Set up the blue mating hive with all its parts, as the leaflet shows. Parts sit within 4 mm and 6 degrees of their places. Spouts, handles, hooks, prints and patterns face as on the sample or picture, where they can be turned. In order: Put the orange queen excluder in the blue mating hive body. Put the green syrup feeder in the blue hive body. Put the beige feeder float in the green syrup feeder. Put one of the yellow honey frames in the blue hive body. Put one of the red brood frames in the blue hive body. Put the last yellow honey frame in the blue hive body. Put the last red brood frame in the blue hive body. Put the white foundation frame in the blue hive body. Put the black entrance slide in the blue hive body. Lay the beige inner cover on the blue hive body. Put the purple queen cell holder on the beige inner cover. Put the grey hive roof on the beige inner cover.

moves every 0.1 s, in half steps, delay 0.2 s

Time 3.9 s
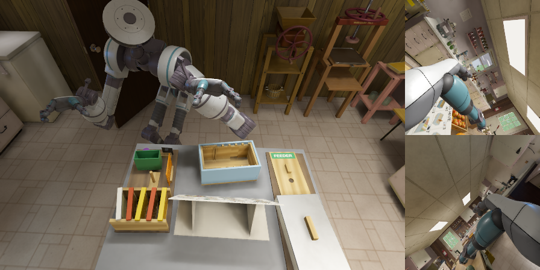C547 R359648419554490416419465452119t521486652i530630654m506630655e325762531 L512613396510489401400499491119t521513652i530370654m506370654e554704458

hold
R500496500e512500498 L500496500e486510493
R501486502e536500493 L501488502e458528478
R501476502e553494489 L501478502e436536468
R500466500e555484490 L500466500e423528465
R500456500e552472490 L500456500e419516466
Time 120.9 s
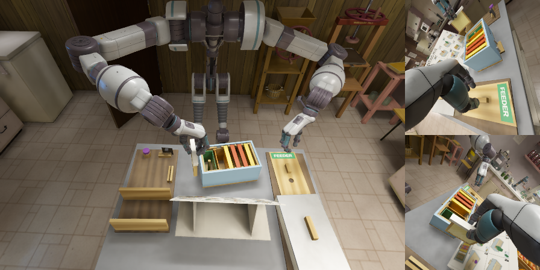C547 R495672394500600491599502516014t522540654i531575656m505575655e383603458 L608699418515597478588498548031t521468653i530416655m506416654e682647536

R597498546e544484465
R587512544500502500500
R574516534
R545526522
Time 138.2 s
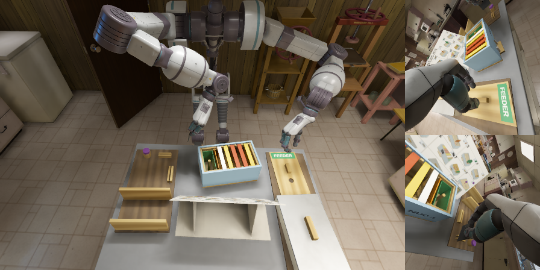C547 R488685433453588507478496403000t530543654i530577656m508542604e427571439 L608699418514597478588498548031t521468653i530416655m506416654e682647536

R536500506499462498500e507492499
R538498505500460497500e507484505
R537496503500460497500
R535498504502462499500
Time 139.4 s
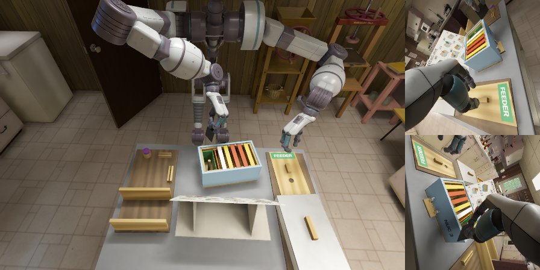C547 R512684434466589470563498423000t530543654i530577656m508542604e426565442 L608699418514597478588498548031t521468653i530416655m506416654e682647536

R527500501500462497500
R530498501502460499500
R531500503503460497500
R531498500503462497500
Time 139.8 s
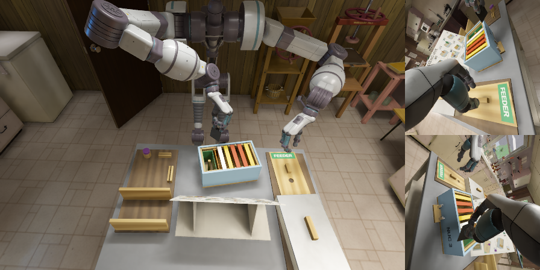C547 R518684434475589462580497441000t530543654i530577656m508542604e419569443 L608698418515596478588498548031t521468653i530416655m506416654e682647536

R528498500502462499500e474504509
R528498500502460499500e479500510
R528500500503460497500e489492509
R530498498503462497500e496482508
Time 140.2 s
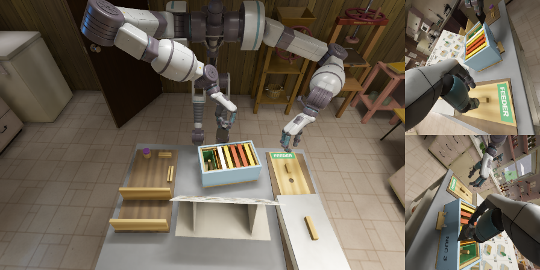C547 R525683435487590458594498466000t530543654i530577656m508542604e415568445 L608699418514597478588498548031t521468653i530416655m506416654e682647536

R533502501503462497500e508484504
R534504500502462499500
R531510500502464499500
R527518498502468499500
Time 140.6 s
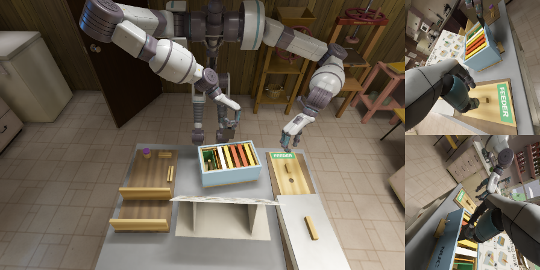C547 R532683435500590457600497495000t530543654i530577656m508542604e415565446 L608699418514597478588498548031t521468653i530416655m506416654e682647536

R517524499502478499500
R510524499502488499500
R504516499
R500508500
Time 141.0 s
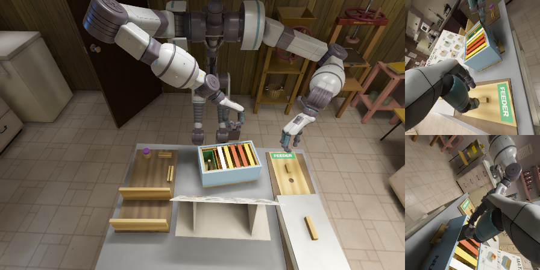C547 R538687435509591458599497515000t530543654i530577656m508542604e419565445 L608699418514597478588498548031t521468653i530416655m506416654e682647536

hold
hold
hold
hold
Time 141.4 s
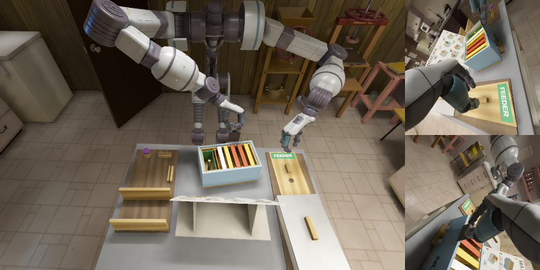C547 R538689435510591459599496515000t530543654i530577656m508542604e419567444 L608699418514597478588498548031t521468653i530416655m506416654e682647536

hold
R499510498502498499500
R499520496505498493500
R496540493510498487500
R494554490511498482500
R492558488513498481500
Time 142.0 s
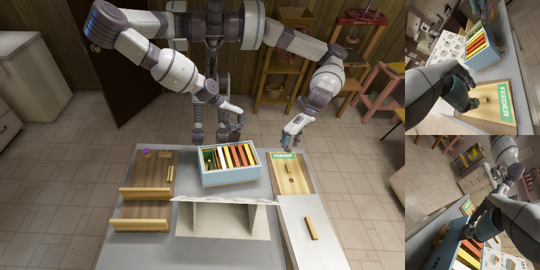C547 R538691435512591460599494516000t530543654i530577656m508542604e417571443 L608699418514597478588498548031t521468653i530416655m506416654e682647536

R494552490511498482500
R496542493507498489500
R500532494
R502522496
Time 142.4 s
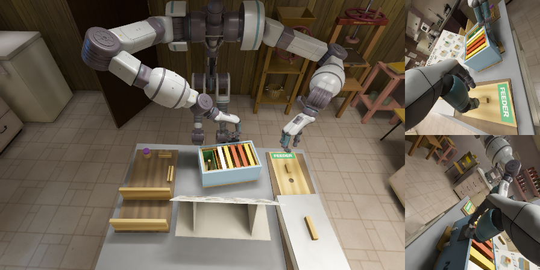C547 R537703433523592469597481516000t530543654i530577656m508542604e406592443 L608699418514597478588498548031t521468653i530416655m506416654e682647536

R500518500
R496508498
R492504499
R493504498
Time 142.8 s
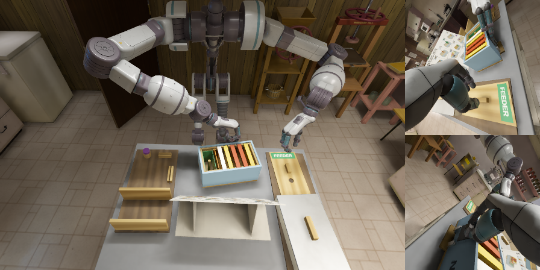C547 R537708432525592470596479517000t530543654i530577656m508542604e405599443 L608699418514597478588498548031t521468653i530416655m506416654e682647536

R500508500500500503500
R508512501499500508500
R511512501498500513500
R508508501498500510500
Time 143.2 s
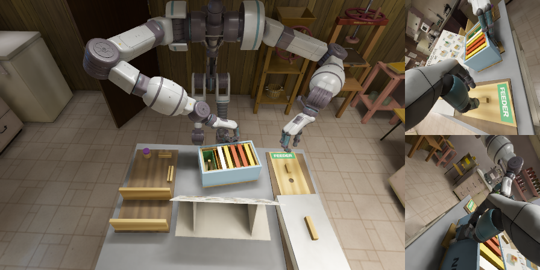C547 R536709432524592470597480517000t530543654i530577656m508542604e406598442 L608699418515596478588498548031t521468653i530416655m506416654e682647536

R506504500500500506500
Rt497501500m500500498
Rm500501498
Rt499502500
